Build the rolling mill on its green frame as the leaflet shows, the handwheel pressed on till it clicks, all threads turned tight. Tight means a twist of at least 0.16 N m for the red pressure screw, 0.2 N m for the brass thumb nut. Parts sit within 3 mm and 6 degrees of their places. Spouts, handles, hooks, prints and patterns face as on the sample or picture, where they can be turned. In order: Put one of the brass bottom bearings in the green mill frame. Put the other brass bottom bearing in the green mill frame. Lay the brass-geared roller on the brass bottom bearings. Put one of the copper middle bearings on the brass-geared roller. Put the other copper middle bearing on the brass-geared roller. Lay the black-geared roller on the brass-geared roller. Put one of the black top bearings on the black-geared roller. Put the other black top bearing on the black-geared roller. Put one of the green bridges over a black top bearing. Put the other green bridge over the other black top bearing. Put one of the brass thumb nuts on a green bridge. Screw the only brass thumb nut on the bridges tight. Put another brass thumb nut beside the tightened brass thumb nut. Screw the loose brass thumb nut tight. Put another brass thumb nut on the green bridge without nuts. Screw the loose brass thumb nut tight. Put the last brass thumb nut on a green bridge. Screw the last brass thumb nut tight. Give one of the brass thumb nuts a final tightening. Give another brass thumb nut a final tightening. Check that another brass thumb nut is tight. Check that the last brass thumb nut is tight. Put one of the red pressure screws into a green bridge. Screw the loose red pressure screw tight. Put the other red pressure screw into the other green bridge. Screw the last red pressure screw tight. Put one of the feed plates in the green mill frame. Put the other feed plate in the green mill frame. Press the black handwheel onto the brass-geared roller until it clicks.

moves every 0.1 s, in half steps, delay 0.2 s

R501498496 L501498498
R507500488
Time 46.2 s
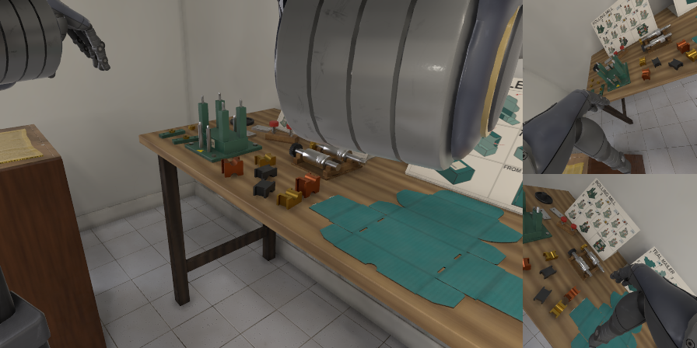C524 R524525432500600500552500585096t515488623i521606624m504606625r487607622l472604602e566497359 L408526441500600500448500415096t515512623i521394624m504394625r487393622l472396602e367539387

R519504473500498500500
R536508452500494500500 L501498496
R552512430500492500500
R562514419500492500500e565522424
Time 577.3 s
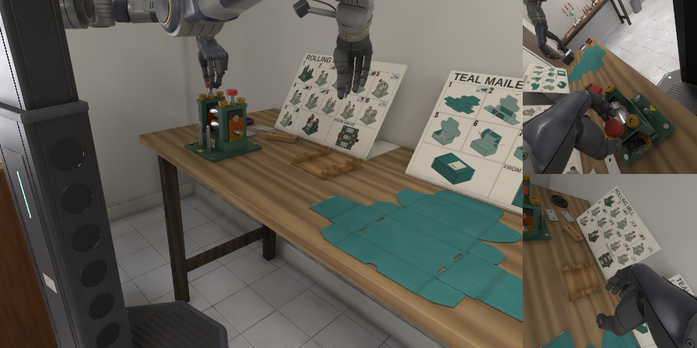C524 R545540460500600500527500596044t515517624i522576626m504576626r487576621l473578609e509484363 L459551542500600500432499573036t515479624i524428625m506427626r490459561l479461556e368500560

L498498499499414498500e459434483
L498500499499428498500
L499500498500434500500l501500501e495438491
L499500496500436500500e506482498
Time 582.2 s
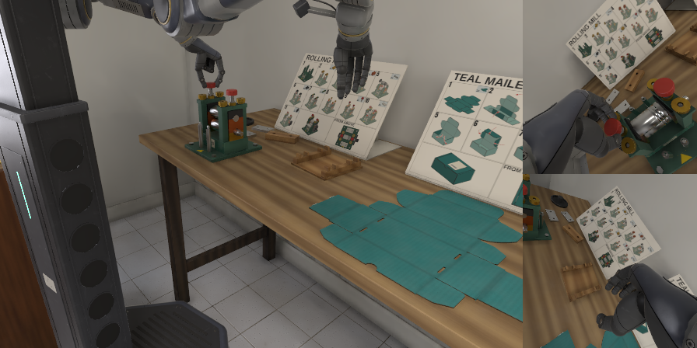C524 R545540460500600500527500596044t515517624i522576626m504576626r487576621l473578609e510483363 L459551542499600500409500458024t516473624i523434625m506433625r490458557l478459551e361484557

L498498501499566498500
L500498500502568499500e497562505
L500500500502570499500
L498500501500578500500
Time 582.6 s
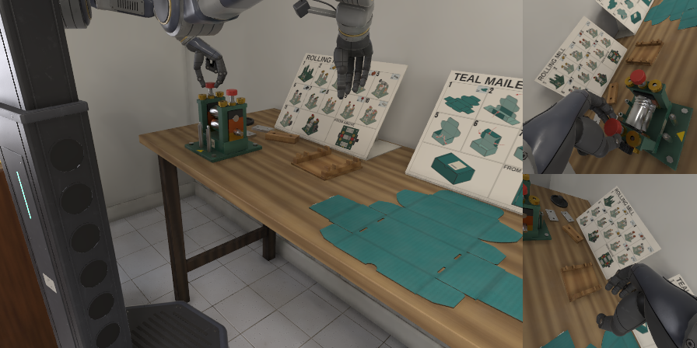C524 R545540460500600500527500596044t515517624i522576626m504576626r487576621l473578609e510483363 L459551542500600500400500507024t516473624i523434625m506433625r490458556l478459551e357492556

L500500500500592500500
L500500500500600500500e572540518
L500498500500604500500t498486496r500499499l500499500
L499498498502606499500e601504516
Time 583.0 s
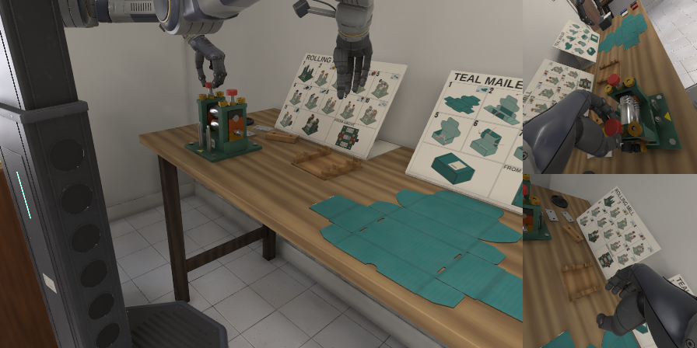C524 R545540460500600500527500596044t515517624i522576626m504576626r487576621l473578609e510483363 L459551542500600500423500564024t516473624i523434625m506434625r490458556l478459551e367504559

L499500498502606499500
L499498498502604501500e607484504
L499498498501604502500e603472496
L499498498501594502500t497487496e589450492
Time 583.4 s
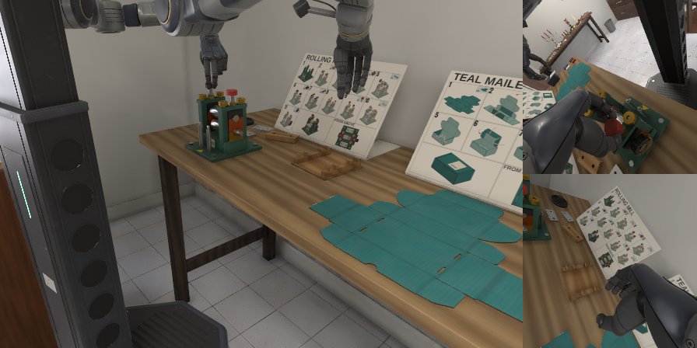C524 R545540460500600500527500596044t515517624i522576626m504576626r487576621l473578609e510483363 L459552542501600500490501600024t516473624i523434625m506434625r490457556l478458551e387504561

L499498498502576501500e574436489
L499498496502548501500e549452490
hold
hold
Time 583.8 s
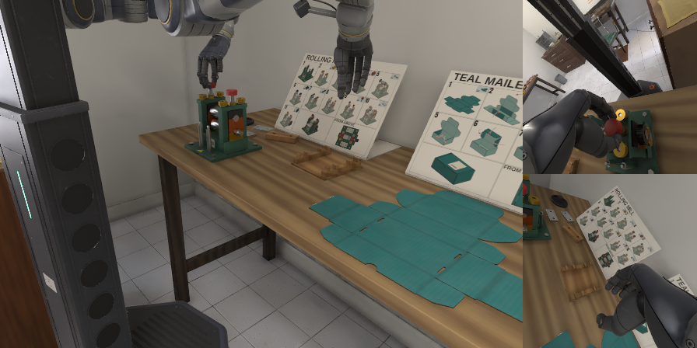C524 R545540460500600500527500596044t515517624i522576626m504576626r487576621l473578609e509483363 L459552542501600499550500586024t515473624i523434625m506434625r490457556l478458551e402493559

hold
Le502512499
Le501532502
Le502546499
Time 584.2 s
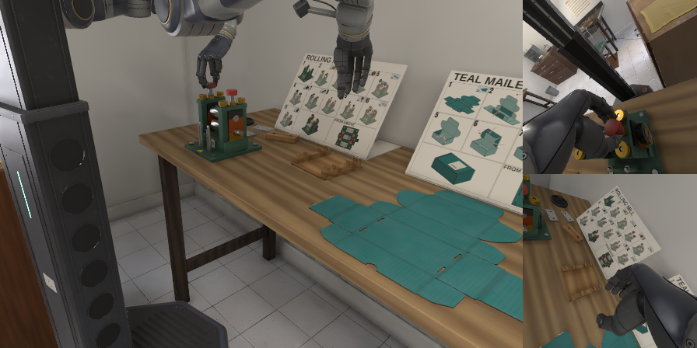C524 R545540460500600500527500596044t515517624i522576626m504576626r487576621l473578609e509484363 L459552542500600499553500584024t515473624i523434625m506434625r490457556l478458551e402494559

Le506544498
Lt499491498i500504499m500504499e503538497
L499498498502498501500t500497500i500501500m500501500
L499500498502490501500t500501500i500499500m500499500e498498501
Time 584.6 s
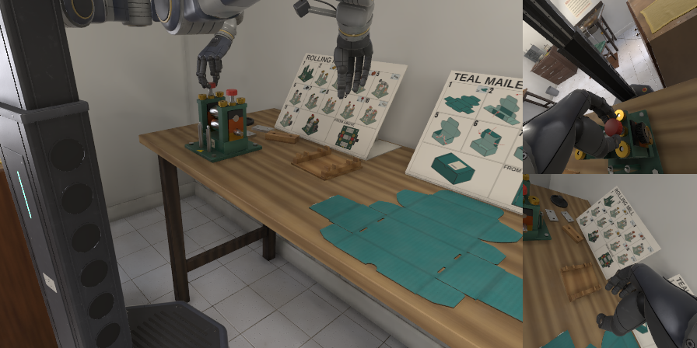C524 R545540460500600500527500596044t515517624i522576626m504576626r487576621l473578609e509483363 L459552542500600499553501585024t514473624i523434625m506434625r490457556l478458551e402503559

L497500497502478501500t500502500i499498500m500498500
L498500499502462499500t500503500i499497500m500496500
L496500501500434500500t500504500i500496500m500495500e446516508
L496500501500408500500e417514508
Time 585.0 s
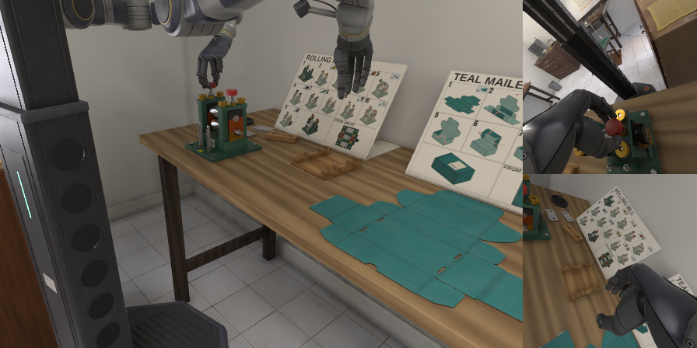C524 R545540460500600500527500596044t515517624i522576626m504576626r487576621l473578609e509483363 L460552542500600500543500590029t514476624i523432625m506432625r490457556l478458551e399503560

L496500499500398500500t500502500i500498500m500497500r500502504l501502504
L496498499500398500500i500499500m500499500r500501504l500501503e399516497
L496498499499396498500t501500500i500499500r500502507l501502505
L498500499499396498500l500500503e404500485
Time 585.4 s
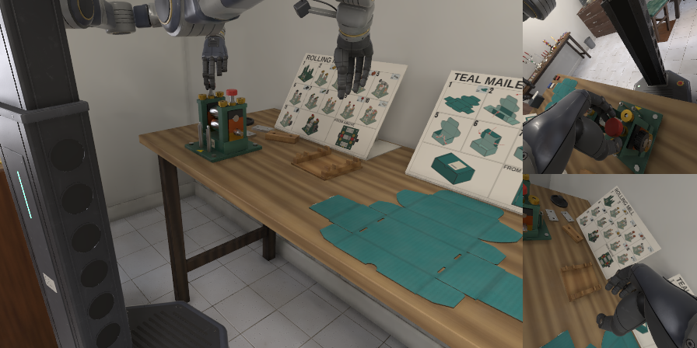C524 R545540460500600500527500596044t515517624i522576626m504576626r487576621l473578609e509483363 L460552542500600500486500599036t514479624i523428626m506428626r490458557l478459552e385506561

L498500499500396500500r500500503l500500503
L498498499500400500500r500500502l500500502e430470483
L499498498499412498500r500500502
L499498498499422498500l501500501e472446491
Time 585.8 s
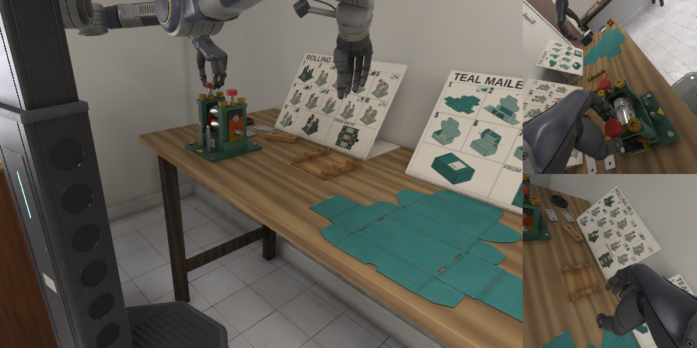C524 R545540460500600500527500596044t515517624i522576626m504576626r487576621l473578609e510483363 L459552542499600500414499552036t515479624i523427626m506427626r490459564l478460557e360504557

L498500499500426500500r500500501l501500501e491430497
L498500499500428500500r500500501
L499500498500430500500l500501501
L499498498500428500500
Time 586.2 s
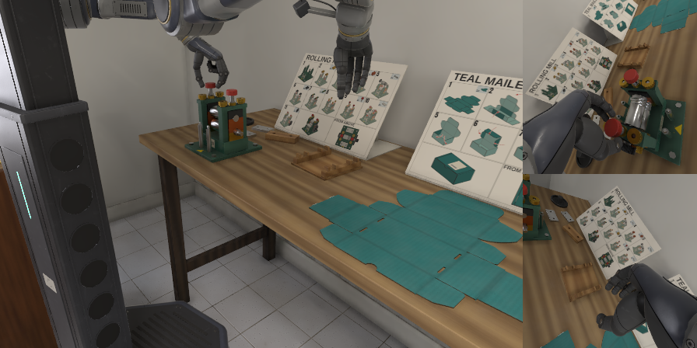C524 R545540460500600500527500596044t515517624i522576626m504576626r487576621l473578609e510483363 L459552542499600500400499495036t515479624i523427626m506427626r490460565l479460559e357491556

L498498501500420500500e555492517
L500498500499412498500
L500498500501406498500e600504520
L500498500502400499500e623502514
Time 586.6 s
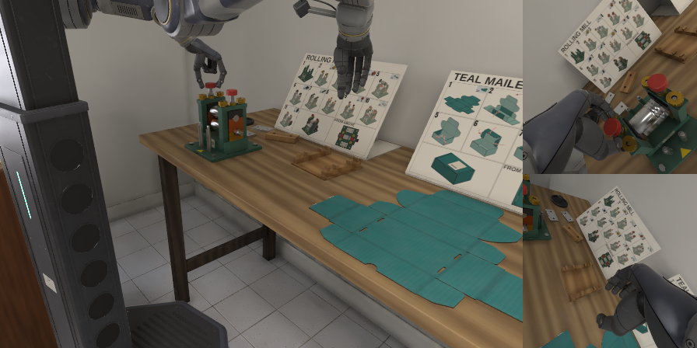C524 R545540460500600500527500596044t515517624i522576626m504576626r487576621l473578609e510483363 L459552542499600500419499442036t515479624i523427626m506427626r490460566l478461559e368490560

L500498500501396502500
L499500498501396502500e622490495
L497500497501410502500e603456482
L496498499501430502500e571444479
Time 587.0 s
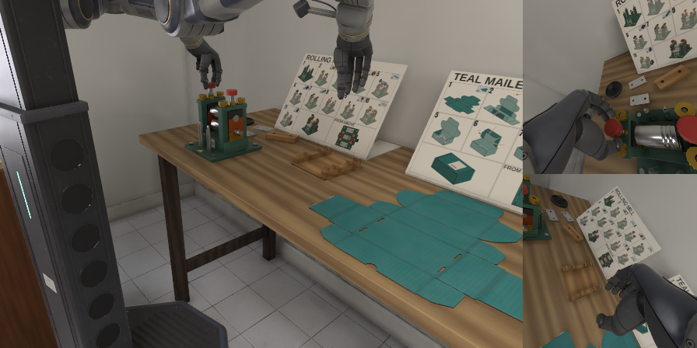C524 R545540460500600500527500596044t515517624i522576626m504576626r487576621l473578609e510483363 L460552542501600500480500402036t515479624i523427626m506427626r490460566l478461559e394490561

L496498499500458500500e539462484
hold
hold
hold
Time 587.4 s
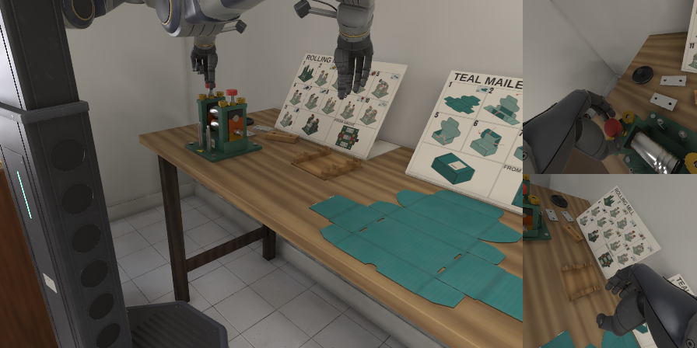C524 R545540460500600500527500596044t515517624i522576626m504576626r487576621l473578609e510483363 L460551542500600501523501403036t515479624i523427626m506427626r490460566l478461559e404481557

Lt500497500i500504500m500504500
Lt500495500i500505500m500506500
Li500505500
Lt500496500i500506500m500506500
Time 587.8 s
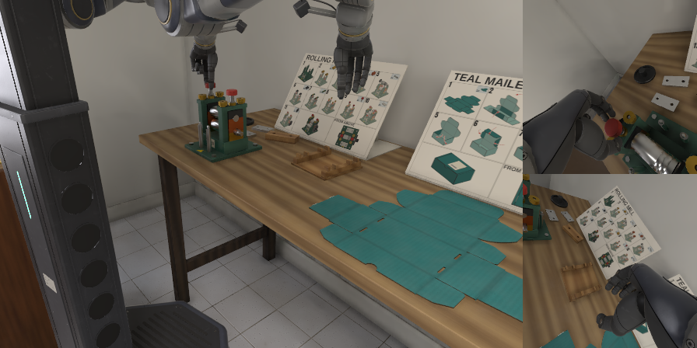C524 R545540460500600500527500596044t515517624i522576626m504576626r487576621l473578609e510483363 L459552542500600500523500403033t515477624i523429626m506429626r490460566l478461559e404482557

Lt500497501i500506500m500501500
Lt500499500i500502499m500502499
Lt500493498i500503499m500504498r500500498l501500499
Lt501490497i499504498m500505498r500500497l501500497
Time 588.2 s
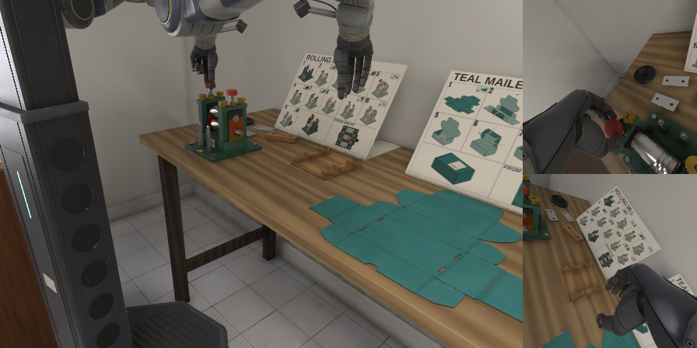C524 R545540460500600500527500596044t515517624i522576626m504576626r487576621l473578609e510483363 L459552542500600501523500403026t515475625i524434626m506433626r490460566l478461559e404482557

Lr500500497
L498498499500504500500t501490498i499506499m500506498r500500497l501500497e498490499
L498498499500508500500r500500497e497482497
L496498501498520501500r500500497l501499498e487482498
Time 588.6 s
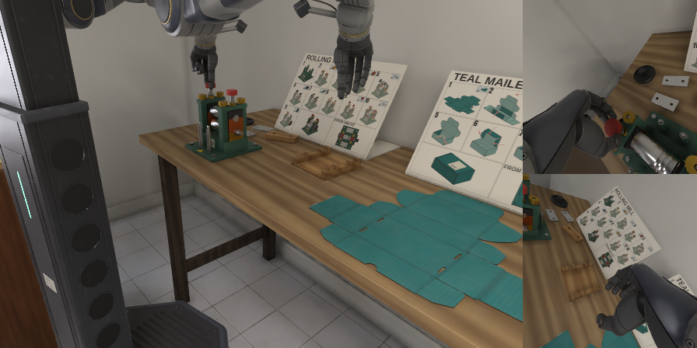C524 R545540460500600500527500596044t515517624i522576626m504576626r487576621l473578609e510483363 L459552542500600500522500402025t515473624i524433625m506433625r490460563l479461556e404481557

L496500501498534501500r500500497l500500498
L498500501499560498500
L498500499499588498500t499489497r500499497l500500498e412482507
L496500499499600498500
